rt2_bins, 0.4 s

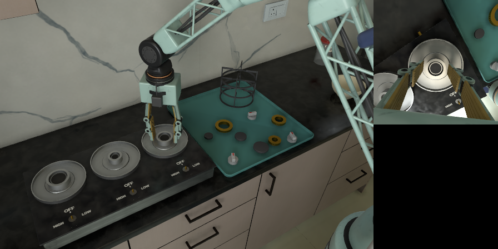R 678 367 966, 0 0 -100, -64 -77 0, 75. Camera -103 714 1737, 66 -37 -65, -50 -87 -1

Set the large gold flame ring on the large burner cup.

0 128 122 146 128 128 130 147
